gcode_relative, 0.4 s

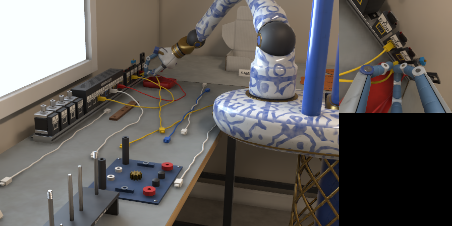R 592 -383 63, 81 -2 -59, 25 -89 37, 5, tips 0 -14 145, 3 1 141, -9 11 145. Base. Camera -40 1513 527, 26 -92 -31, -96 -28 2

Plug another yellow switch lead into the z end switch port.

G91 G1 X2.9 Y-0.2 Z-3.2 A0.0 B0.2 C1.2 S0.0
M100 (thumb) 0.0 -3.6 1.8
M100 (index) 4.9 3.0 3.0
M100 (middle) -6.2 1.8 3.0
